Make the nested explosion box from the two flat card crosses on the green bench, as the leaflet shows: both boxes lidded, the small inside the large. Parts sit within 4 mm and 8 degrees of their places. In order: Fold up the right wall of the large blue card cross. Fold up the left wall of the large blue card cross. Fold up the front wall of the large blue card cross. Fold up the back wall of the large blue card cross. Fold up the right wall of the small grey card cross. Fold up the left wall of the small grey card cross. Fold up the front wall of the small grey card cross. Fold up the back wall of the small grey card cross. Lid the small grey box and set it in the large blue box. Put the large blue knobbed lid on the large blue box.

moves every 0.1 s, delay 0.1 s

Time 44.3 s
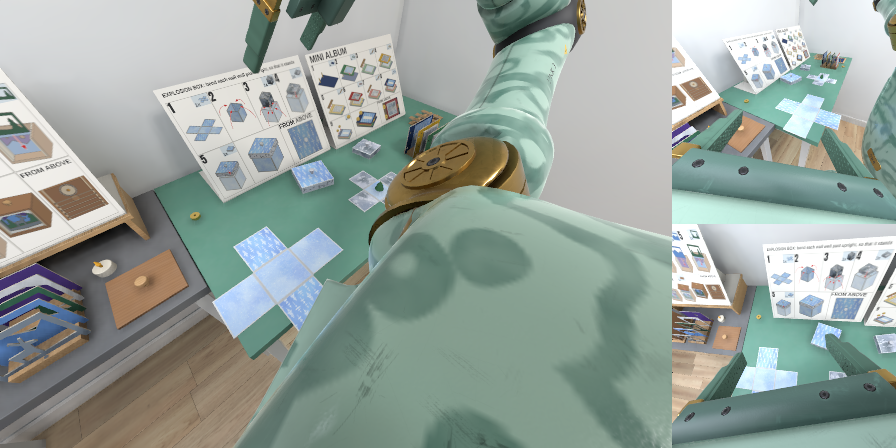C550 R481525350445577533552500586110e571521349 L422561247529534589590523462110e417549126 E435551

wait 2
L499500501501500502500
L497499502501500504500
L496499503502499507500
L494499504503499510500
L493498506504500512500
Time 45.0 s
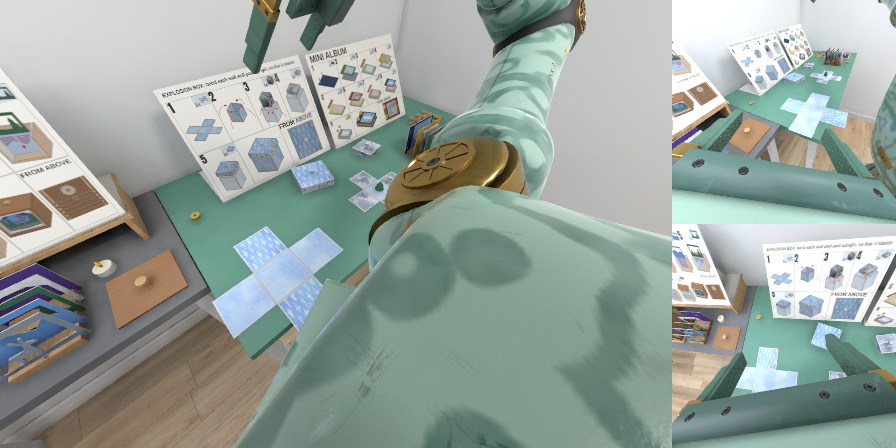C550 R481525350445577533552500586110e570521349 L420561248525534591587533463110e417550127 E435551

L491496507505500515500
L490495508506499518500
L489493509507499521500
L489490510509499523500e497499503
L489488511510500526500e496498505
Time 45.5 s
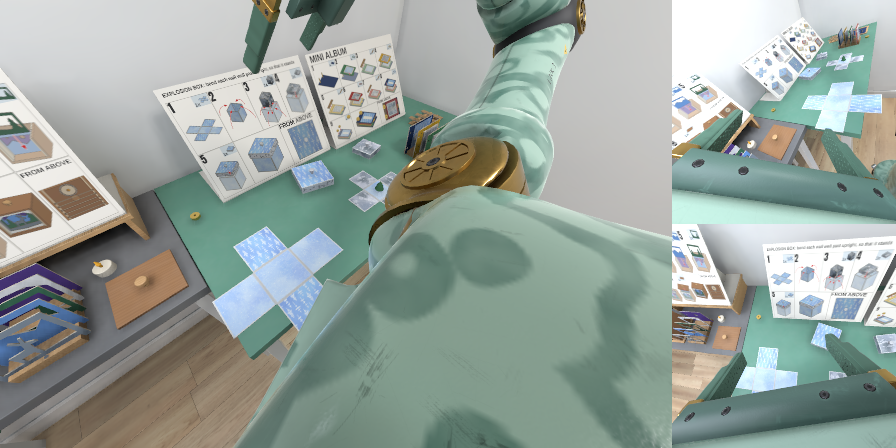C550 R481525350445577533552500586110e570521349 L415558253513529595569566470110e415550130 E435551

L490485511510500528500
L491482511511500530500
L494479511512501533500e495501507
L497476511513501535500e495499507
L502473511514502537500e495500508
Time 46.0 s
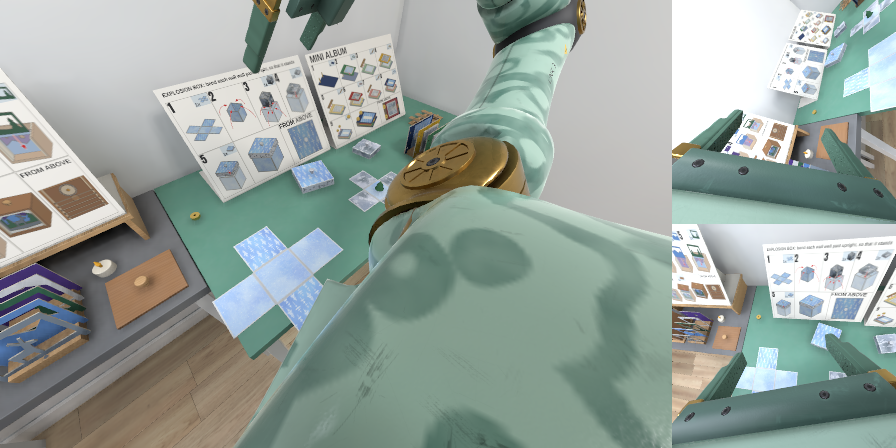C550 R481525350445577533552500586110e571521349 L411547260503511599518598488110e412550133 E435551

L507472510514503538500e494500509
L511472508515503540500e494501509
L517471507516504542500
L523473505517505543500
L529476503518506544500
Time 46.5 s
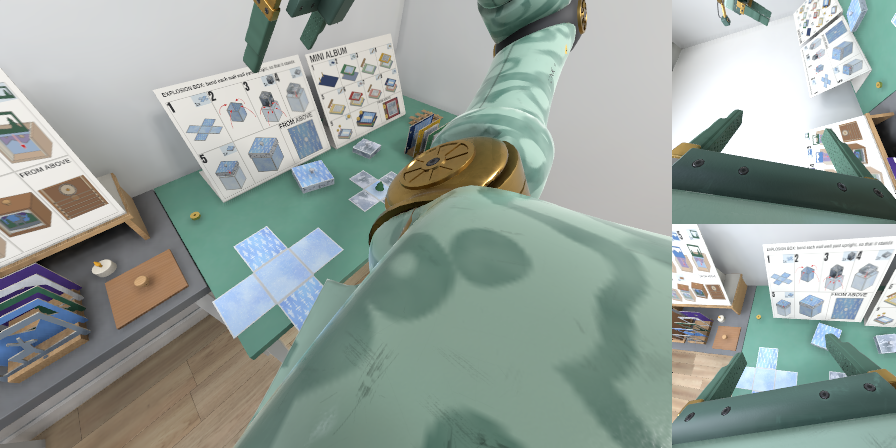C550 R481525350445577533552500586110e571520349 L418532265512486598443580518110e409550139 E435551

L534481501518507545500
L539486500518507546500e494499512
L541492498518507546500e495502512
L543499495518509546500e495500512
L542507494518510546500e494498511
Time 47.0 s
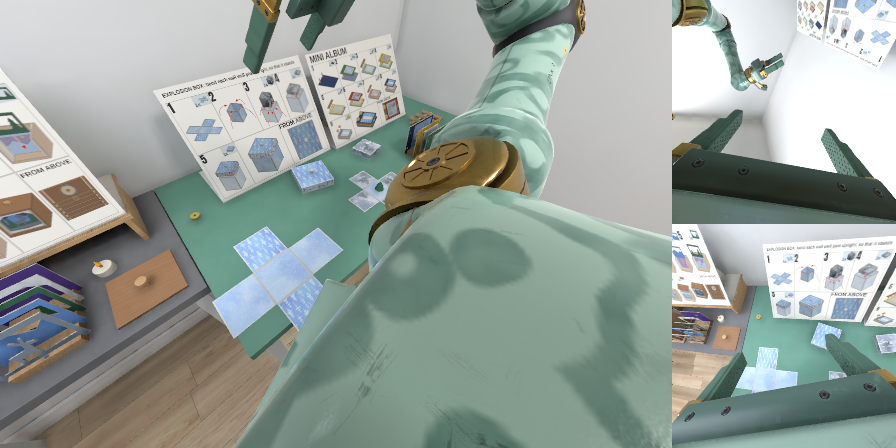C550 R481525350445577533552500586110e570521349 L439526264544477587411499545110e406551145 E435551

L539514494518510546500e494498512
L536520494517510546500e495498513
L532527493516510546500e496497513
R501499499 L526532494516511545500e495497512
L519535495515511544500e495497512
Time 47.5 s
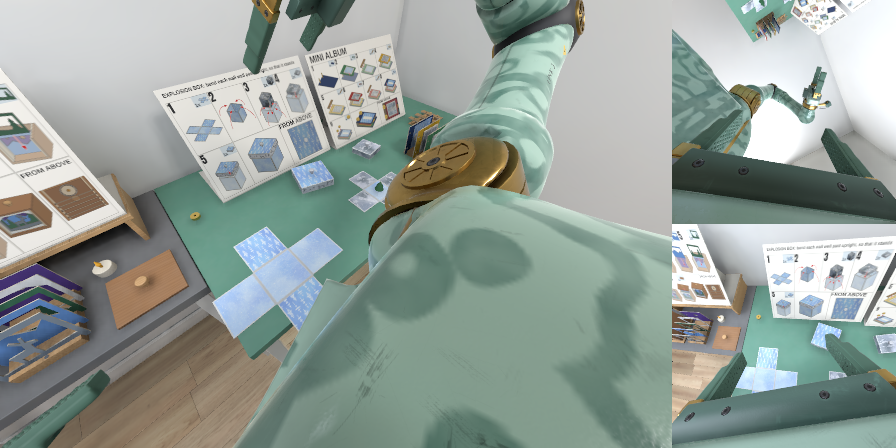C550 R481525350445577533552500586110e570521349 L458538260571502571458421544110e403550152 E435551

L512537497514511543500e496496512
L506537498513511542500e496496512
L499537500512510541500e496496510
L493535502510509539500e497496511
L488531504509509537500e497496511
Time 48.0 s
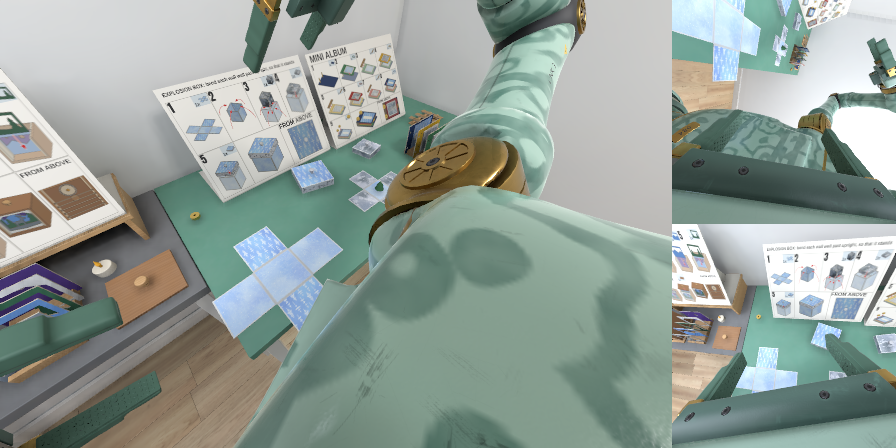C550 R481525350445577533552500586110e571521349 L460558260567542562536409522110e401549158 E435551

L484528505508508536500e497496511
L480524506508507534500e498496511
L478519507507507531500e498496509
L478516507506506529500e498496509
L478512507505504527500e498496508
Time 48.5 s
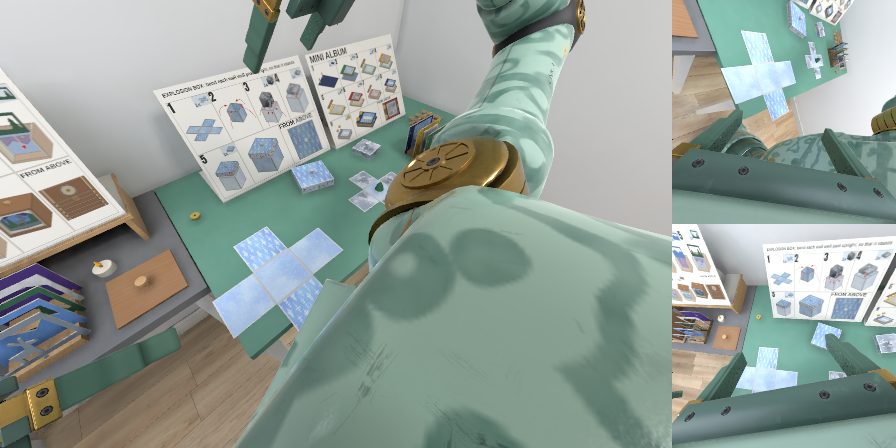C550 R481525350445577533552500586110e570521349 L449571263542567562585447501110e400547163 E435551

L479508508504503525500e498497508
L480505507504503522500e499497507
L481503506503503520500e499498506
L483501506503502517500e499498506
L486500506503501514500e500498506
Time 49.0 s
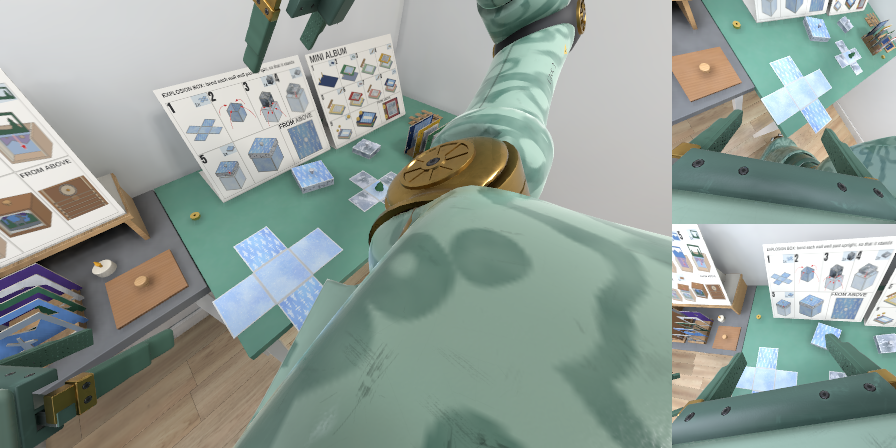C550 R481525350445577533552500586110e570521349 L438574267517574565599485492110e399546167 E435551

L489500504502501512500e500499504
L491499502501501509500e500499503
L494499501501500506500e500499502
L496499501e501499503
L499499501500500501500e500500501
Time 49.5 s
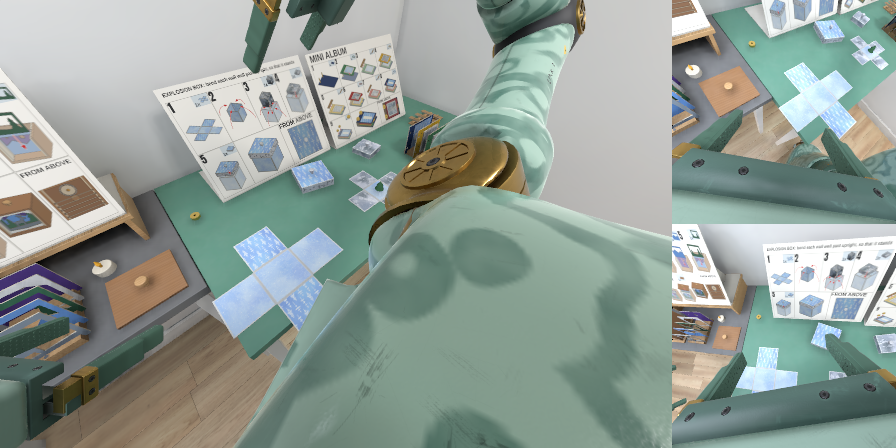C550 R481525350445577533552500586110e571521349 L434574269506574567600499491110e399545168 E435551

hold
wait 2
R500500500
R497503500499497500500
R492508501497493499500
R485514501496488498500
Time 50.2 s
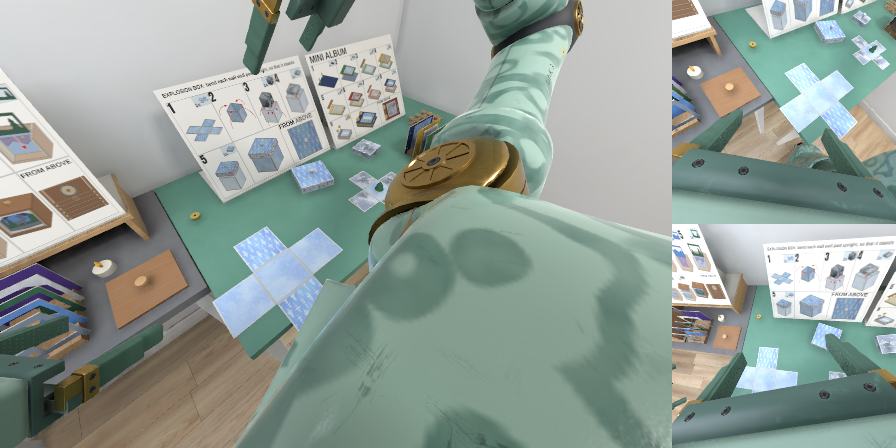C550 R480526350444577530549501587110e569523351 L434574269506574567600500491110e399546168 E435551

R477519499495482498500e480523516
R469525495494477498500e471527519 L500500499
R462530490495473498500e464529519
R456533483496468498500e456530519
R451534474497465498500e449526516
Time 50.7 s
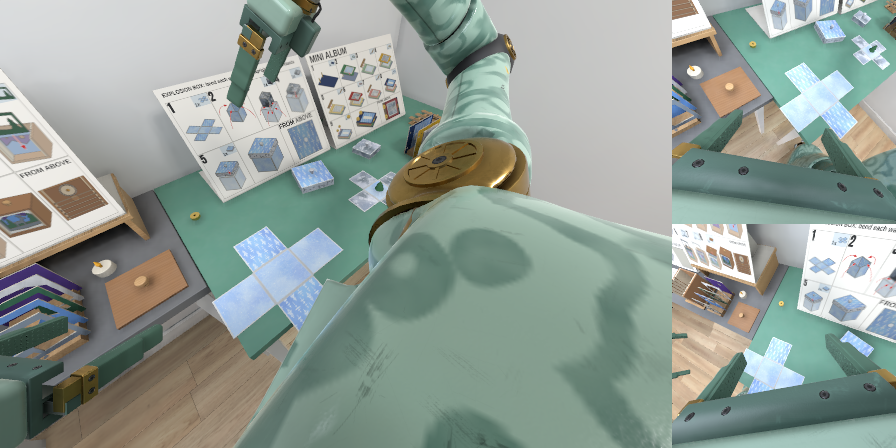C550 R464540347442582498509509599110e552537360 L434574269506574567600500491110e399545168 E435551

R449535465499463499500e443520511
R449536457501461501500e442518507
R453535451502462501500e442513502
R460532450504464501500e443507497
R467529451505467502500e449502493
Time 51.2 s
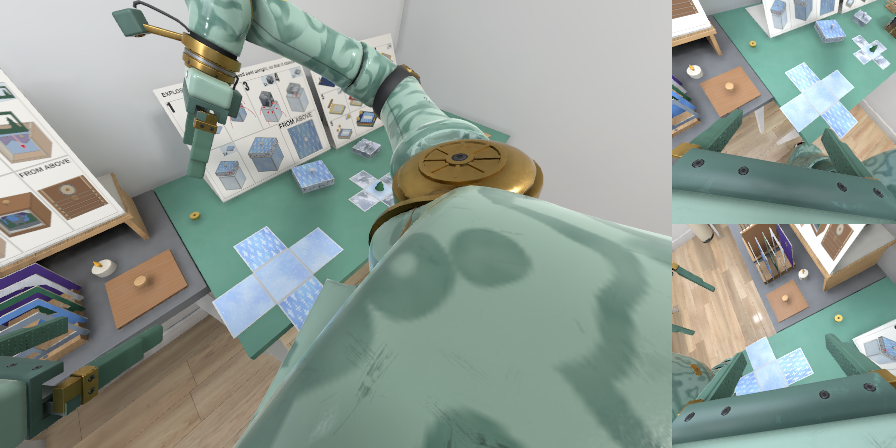C550 R437560325459583462442509581110e520545363 L434574269506574567600500491110e399545168 E435551

R475527455505470502500e455499491
R482523463505475502500e463497491
R487518473505482502500e473496492
R493511482504488501500e482497494
R497505491502494501500e491498497
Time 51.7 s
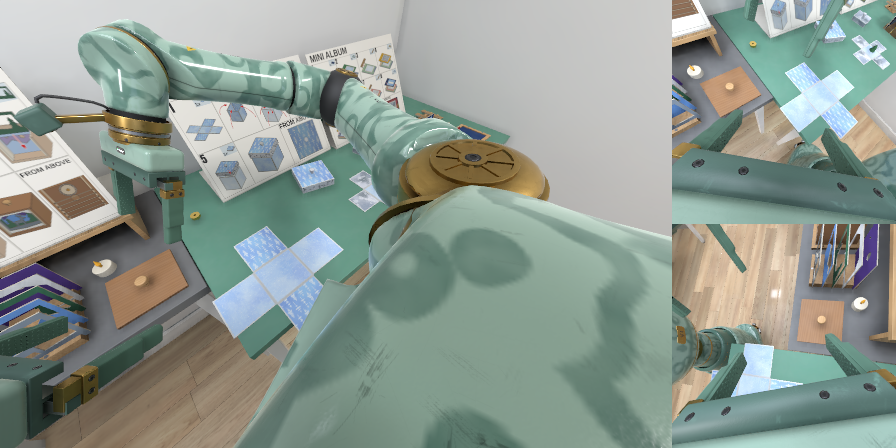C550 R425573305478586455411501545110e501544358 L434574269506574567600500491110e399545168 E435551

R500501497
hold
hold
hold
hold
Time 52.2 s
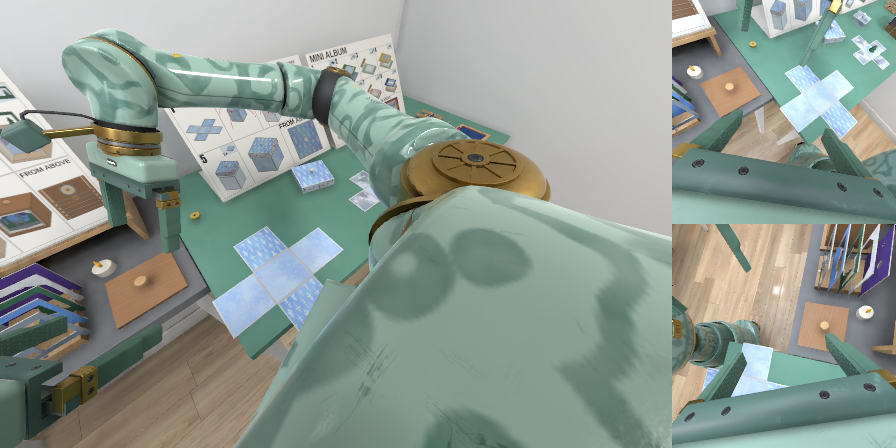C550 R425574304479587455410500543110e500544358 L434574269506574567600500491110e399545168 E435551

hold
E512500
E537499
E570498
E602496
E627495
E641495
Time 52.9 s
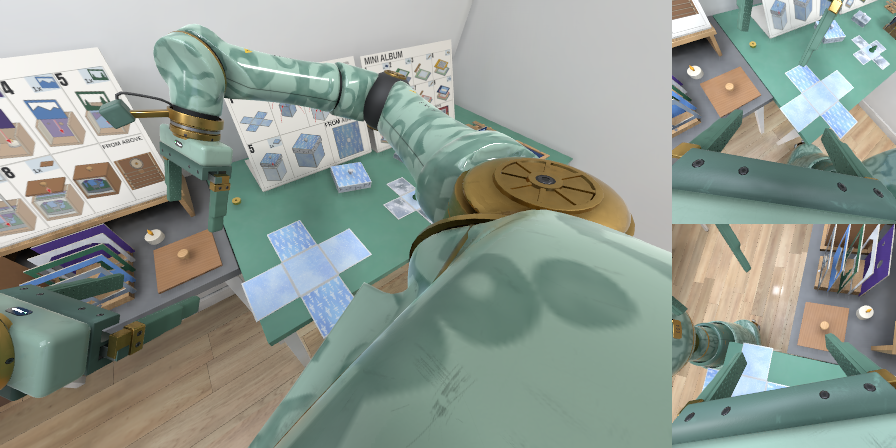C550 R451574324466587464427500569110e540544352 L449574288527574561592500460110e385546203 E453550

E643495
E633496
E611496
E578497
hold
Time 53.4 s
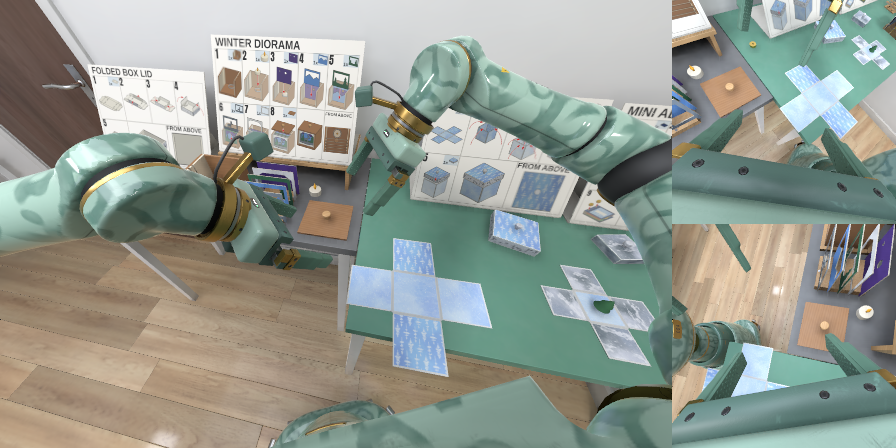C548 R523575334450587495490500599110e609544297 L498574308560574529544500410110e394546285 E494549

hold
hold
hold
hold
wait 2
B499499497
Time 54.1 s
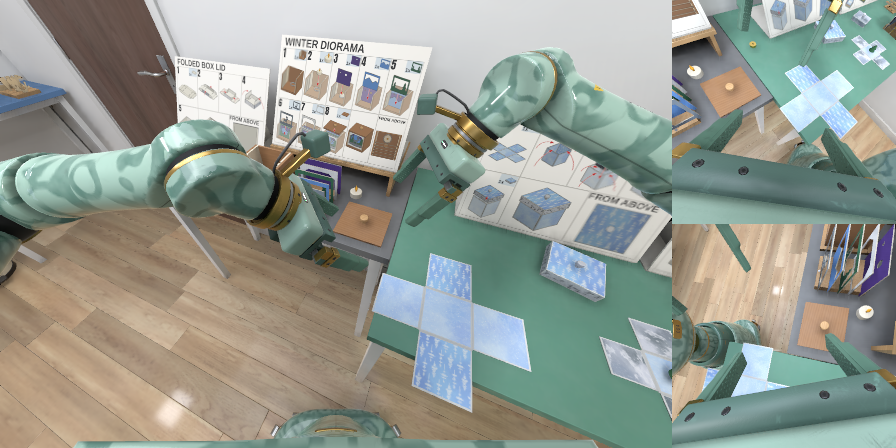C548 R533575331450587500500500600110e615544286 L506574308563574523534500406110e400546296 E500549

B495496487
B488491472
B482486457
B477482444
B473480436
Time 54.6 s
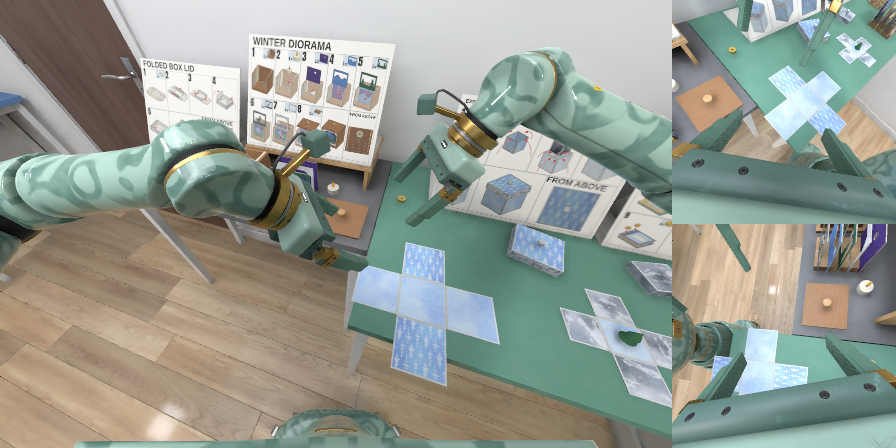C548 R534575331450587500500500600110e615544286 L506574308563574523534500406110e400546296 E500549

B472479433
B473480436
B475482442
B480485453
B486489466
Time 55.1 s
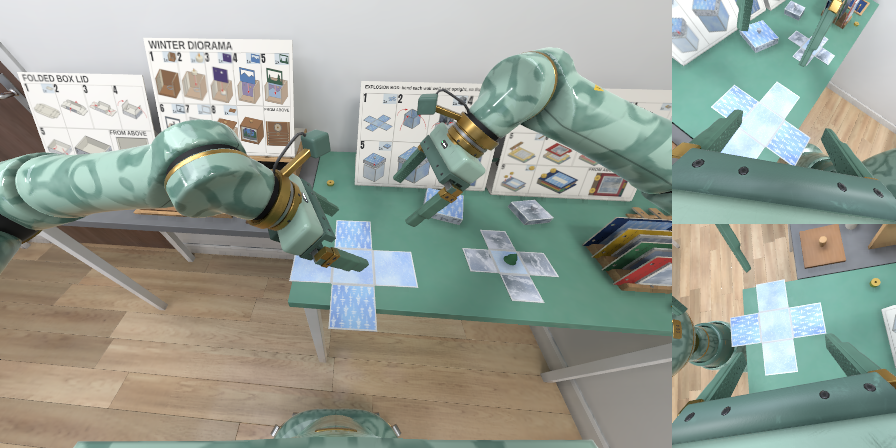C548 R533575331450587500500500600110e615544286 L506574308563574523534500406110e400546296 E500549

R498500501 B493494482
hold
hold
hold
hold
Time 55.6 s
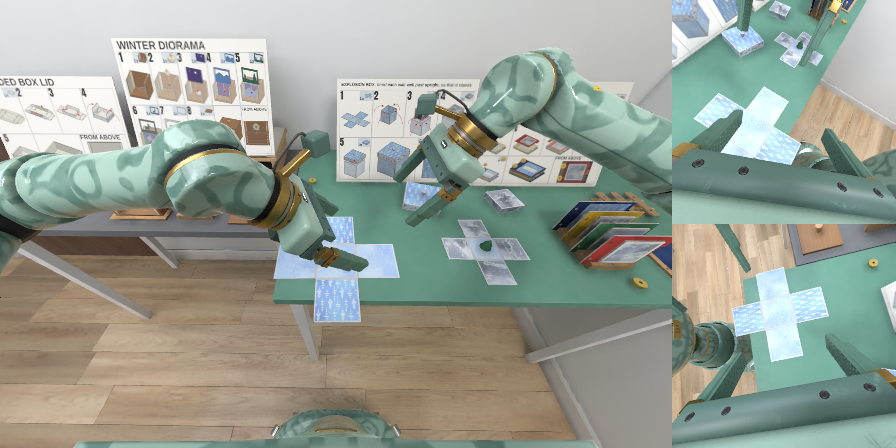C548 R533575331450587500500500600110e615544286 L506574308563574523534500406110e400546296 E500549

hold
hold
hold
R500503500e500504501 L500503500e501508501
R500512500e501512503 L500511500e502522504
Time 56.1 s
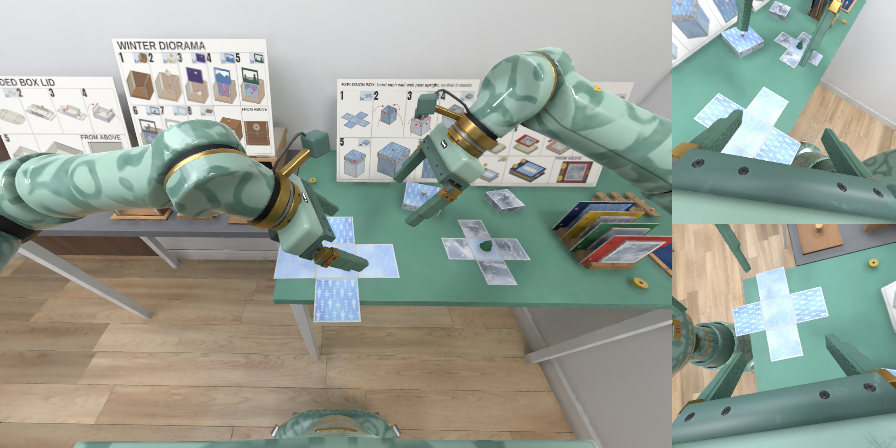C548 R533575331450587500500500600110e615545286 L506574308563574523534500406110e400547296 E500549

R500520500499500500500e502521505 L500520501499500500500e503532507
R500524501e503526505 L500524501e503535508
R500523501e503526505 L500524500e503533507
R500519498e503523504 L500519498e503529508
R500512497501500500500e503518504 L500512498501500500500e503523508
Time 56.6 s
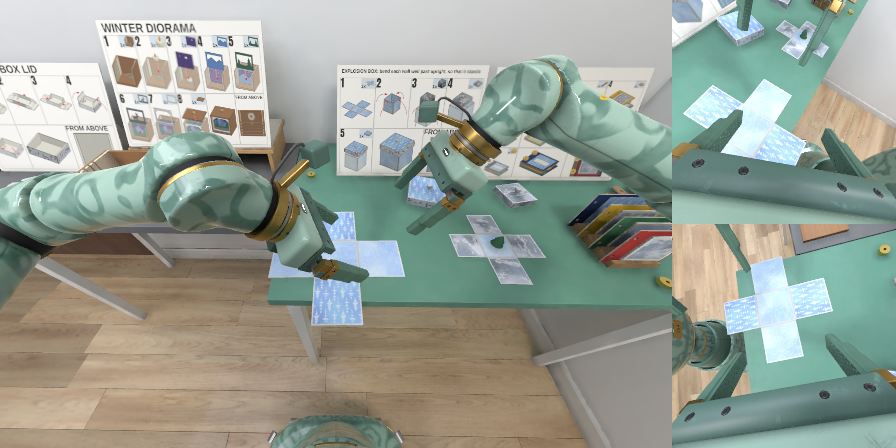C548 R533576326450587499500501600110e616546283 L506575303563574522534499406110e402553294 E500549

L500504499e503512504
hold
hold
hold
hold
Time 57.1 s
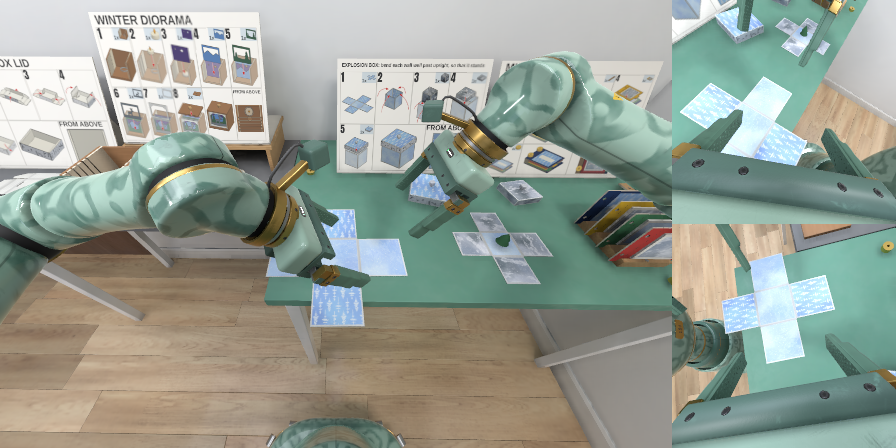C548 R533575324450587500500500600110e617546283 L506574301563574523534500406110e402554295 E500549

L500507500500500500494
R500499499 L500515499500500500460
L500526499501500500463
L499536499500500500460
L499541499500500500463
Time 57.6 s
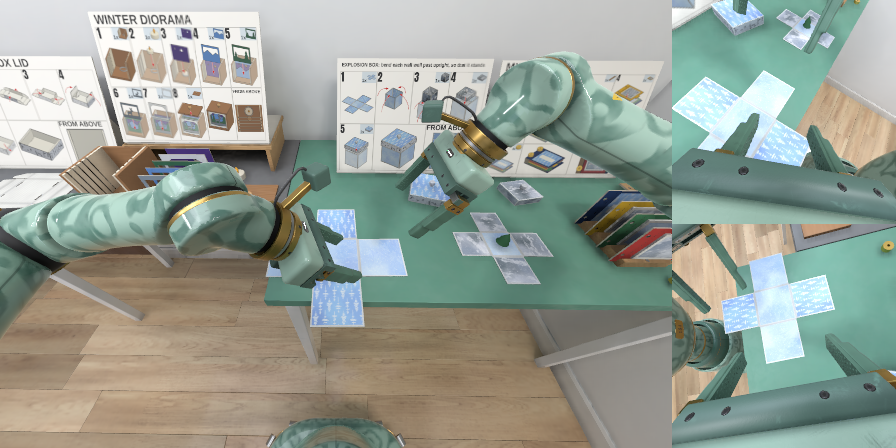C548 R533575324450587500500500600110e617546282 L506585301563574523534500406037e401561292 E500549

L499542500501500500483
L499537499
L499529499500500500500
L499521499
L499516500
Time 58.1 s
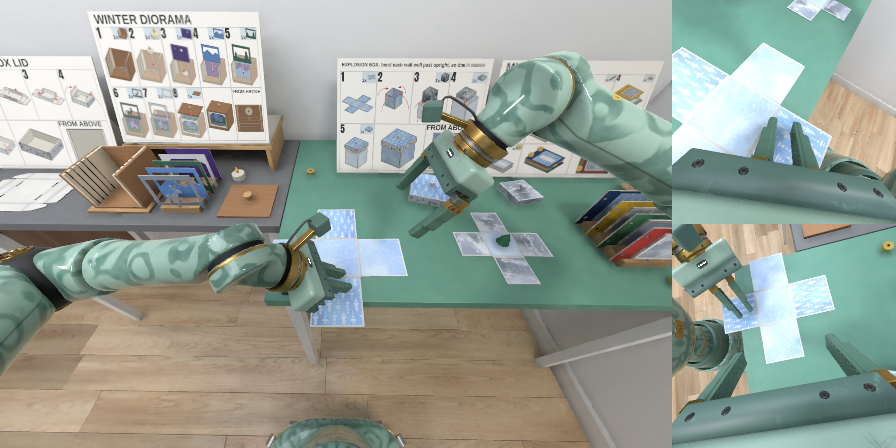C548 R533574324450587500500500600110e617546282 L506603301563574523534500406020e399572286 E500549

L500511500
L500506500
L500505500
hold
hold
hold
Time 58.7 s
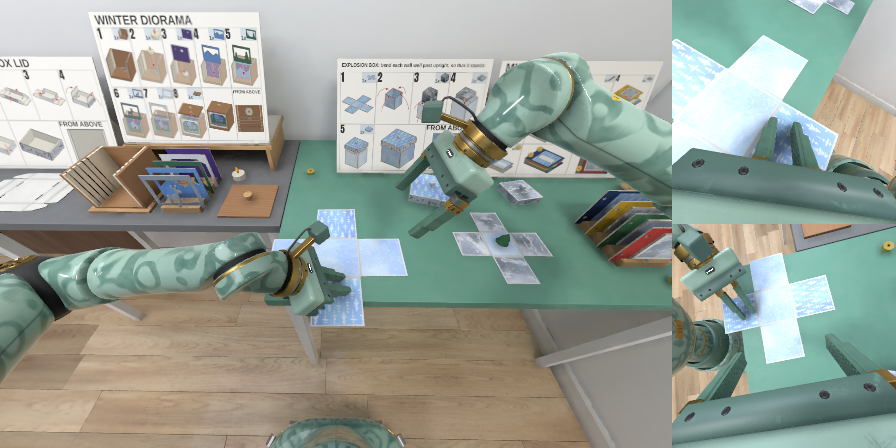C548 R533575325450587500500500600110e617546283 L506605301564574523534500406020e399573285 E500549

hold
R500507500 L500505503
R500515501 L500505506
R500526502 L499505511
R500532502 L499505513
R500528501 L499505512
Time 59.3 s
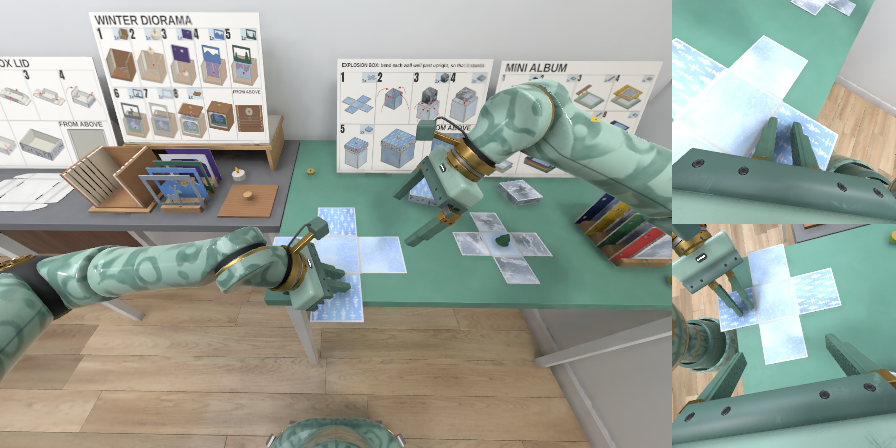C548 R533585325450587500500500600110e617551282 L505605304564573523533500406020e399573285 E500549

R500520501 L499505509
R500510501 L499505507
hold
hold
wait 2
R500508501
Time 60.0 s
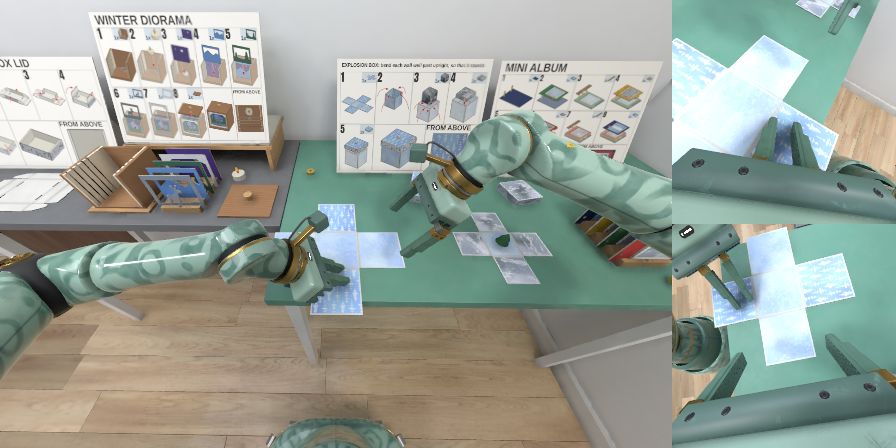C548 R533590325450587500500500600110e617553281 L505606306564574523533500406020e399572285 E500549

R501516500500501500500
R501524499
R501528499
R501526500
R501519501
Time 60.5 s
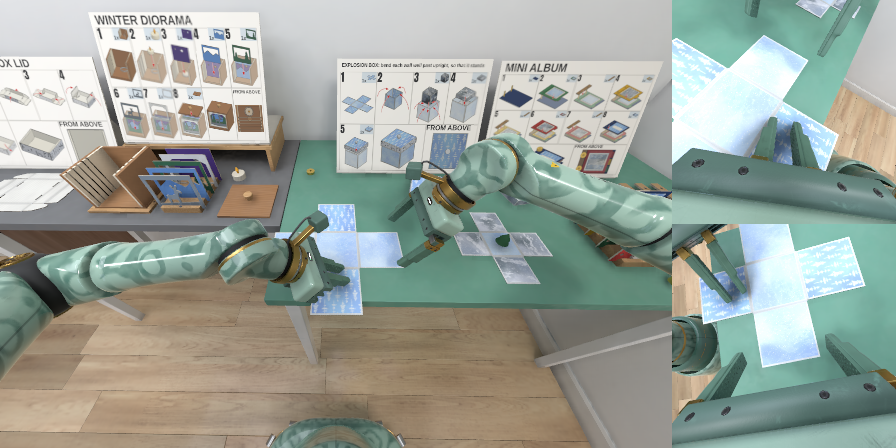C548 R534601324450587500501500600110e617558279 L505605306564574523533500406020e399572285 E500549

R500513501
R500508500
R500504500
hold
hold
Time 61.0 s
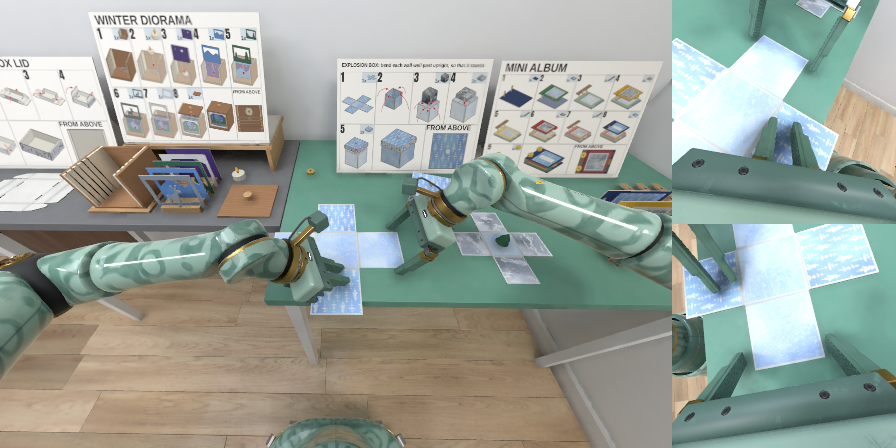C548 R534607324450587501501500600110e617560278 L505605306564574523533500406020e399572285 E500549

hold
hold
R500501501
R500503501
R500504501
R500505501500500500500
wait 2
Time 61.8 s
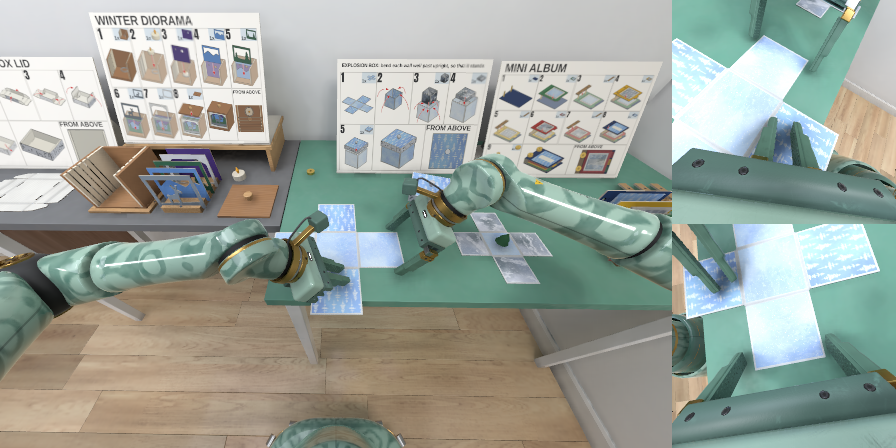C548 R534607325450587500501500600110e617560279 L505606307564573523533500406020e399572286 E500549

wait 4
R500504501500500500495
R499503501
hold
R499502500500500499481
hold
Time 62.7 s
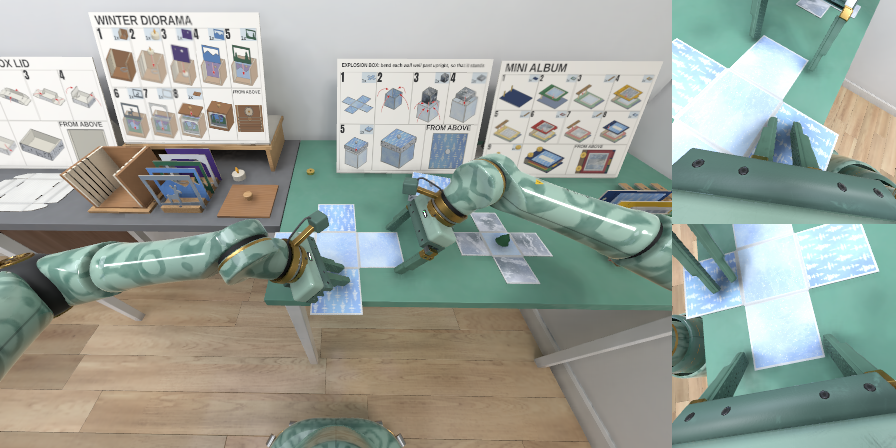C548 R534607325450587500501500600096e617560279 L505605306564574523533500406020e398572285 E500549

R499502500500500500500
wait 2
R499498500
R498493500
R496484499
R493478499
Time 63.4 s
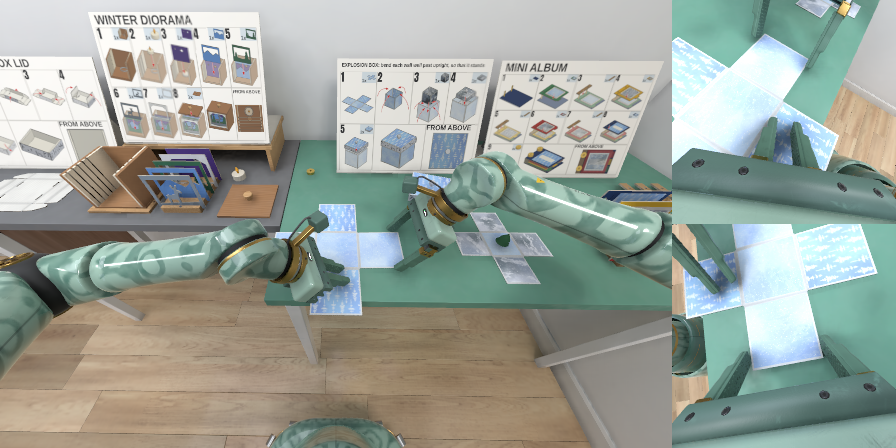C548 R534605325451587501501500600096e617559279 L505605306564574523533500406020e398572285 E500549

R490476499
R487476499
R484479499
R484482499
R486488499
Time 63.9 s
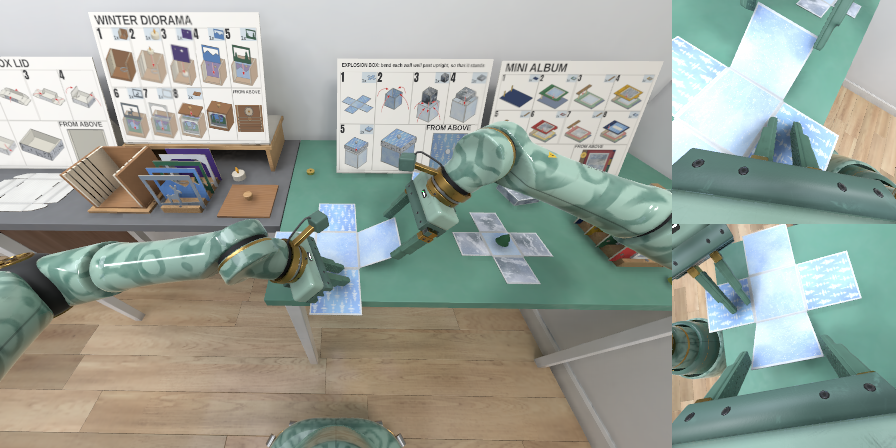C548 R528592325451587501502500600096e614554284 L505606306564574523534500406020e399572285 E500549

R491493499500499501513
R495497500
R498499501
hold
R501500500499500500495
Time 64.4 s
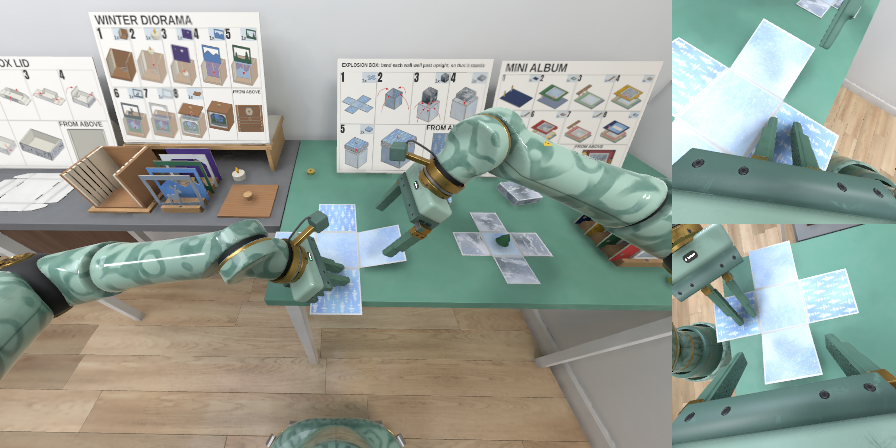C548 R525589325450587501501500600109e612554285 L505605306564574523534500406020e399572285 E500549

R506503500
R513506500500500500480
R524511500
R531515501500500500471
R531519501
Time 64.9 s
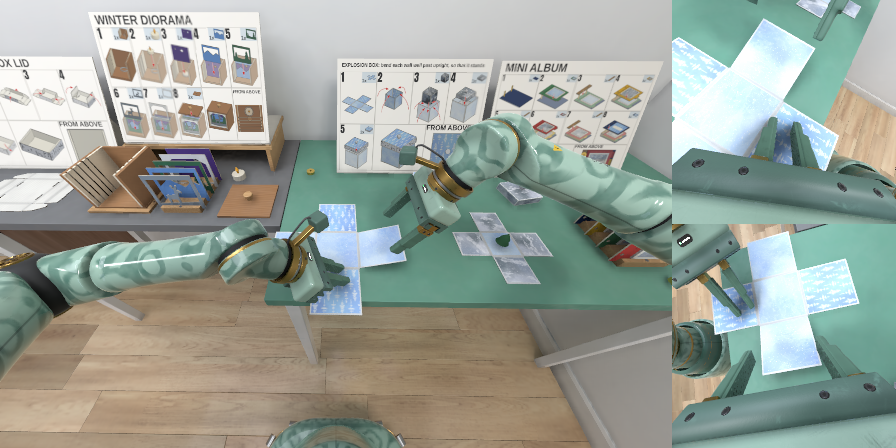C548 R533593325450587500501500600070e618555279 L505605306564574523534500406020e399572285 E500549

R525522501500500500480
R512522500
R501518500
R492507501
R487497501
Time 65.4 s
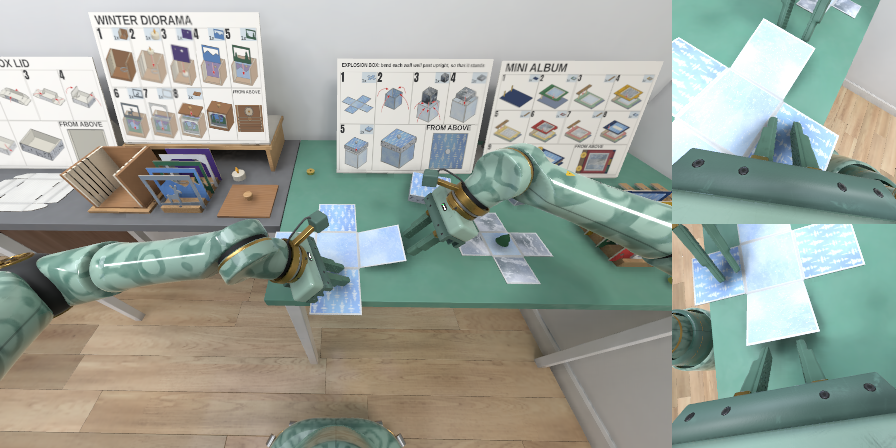C548 R541603324450587500501500600036e621558275 L505605307564574523534500406020e399572285 E500549

R485486500
R482480499
R478477500
R474477500
R470480501
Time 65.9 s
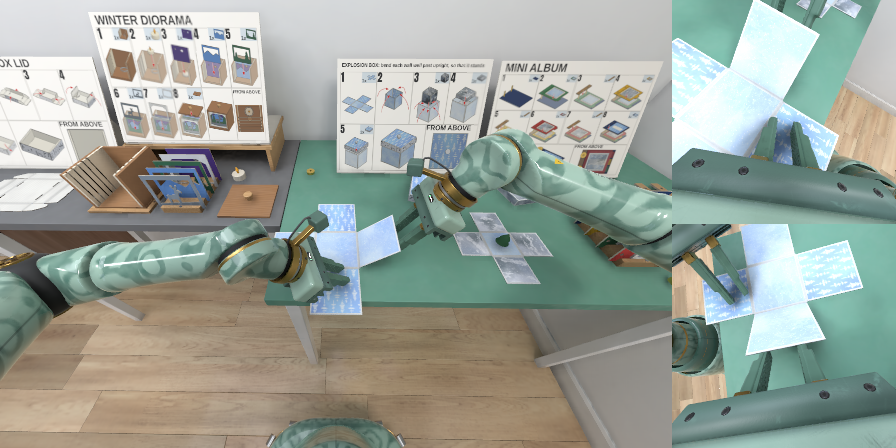C548 R531594325450587501501500600036e615555283 L505606307564574523534500406020e399572285 E500549

R467485501
R465493500500500499500
R464499500500500498500
R465506501500500497500
R466513501500500496500
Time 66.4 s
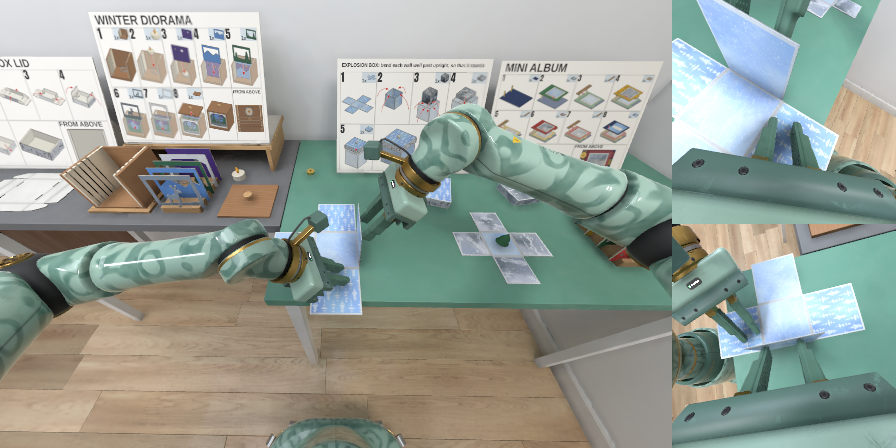C548 R512589325452588500501500600036e600554294 L505606307564574523534500406020e399572285 E500549

R470520501500500497500
R475524501500500497500
R482523501
R487520501501500499500
R494512500
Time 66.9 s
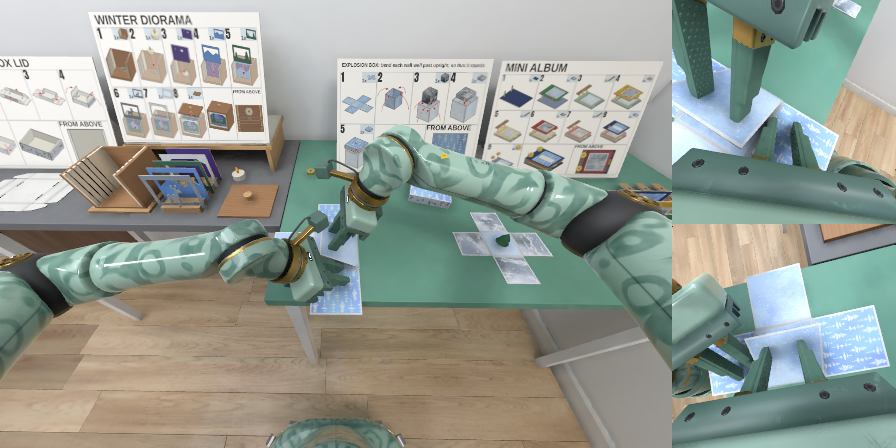C548 R498601325458591500501501600036e588558299 L505605307564574523534500406020e399572285 E500549

R498505500
hold
hold
hold
hold
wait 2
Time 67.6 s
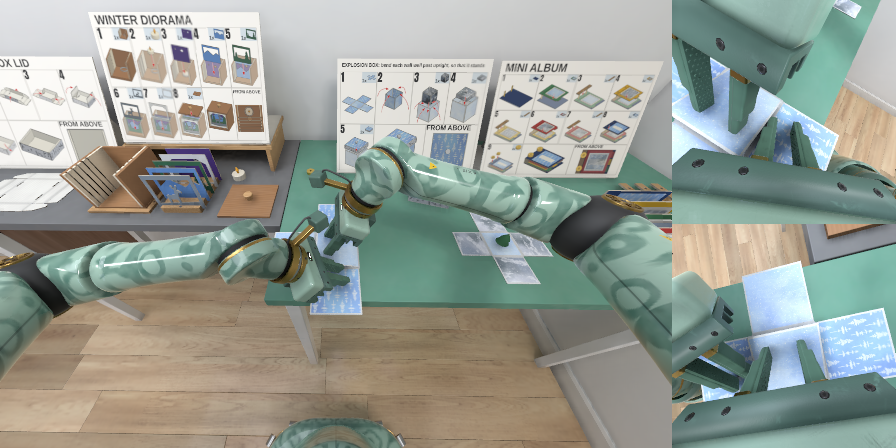C548 R497603325458591500501500600036e588559299 L505605307564574523534500406020e399572285 E500549

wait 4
R501498500
R504493500
R510484500500500501500
R518477500500500502500
R528474501500500503500
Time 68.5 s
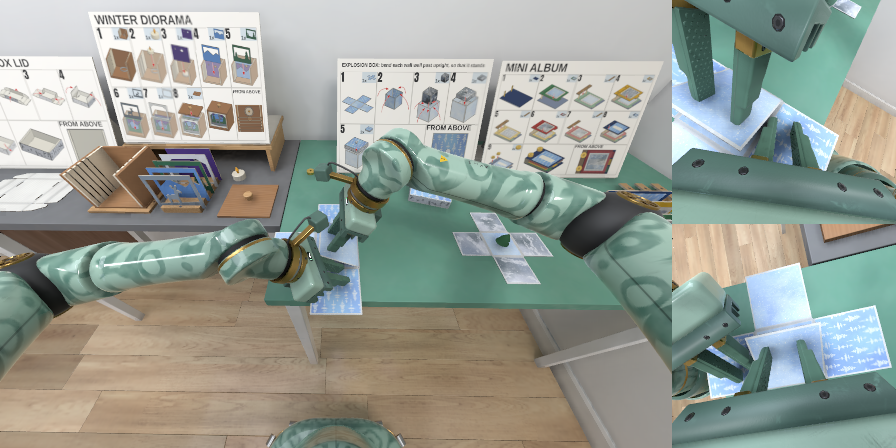C548 R502596325456590501501500600036e592556298 L505605307564574523534500406020e399572285 E500549

R535476500499500504500
R539484500499500504500
R538492500500500504500
R530498500
R520501500
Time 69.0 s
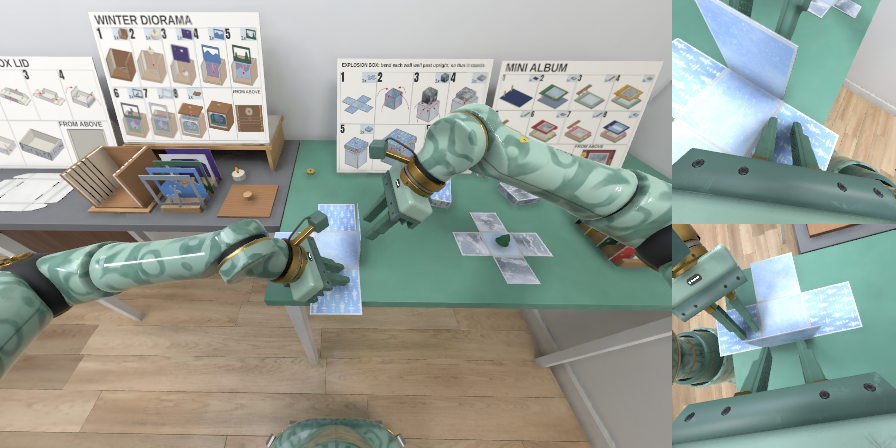C548 R521589325450587501501500600036e609553288 L505605307564574523534500406020e398572285 E500549

R510501501
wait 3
R500500500
hold
hold
R503500495 L497499501
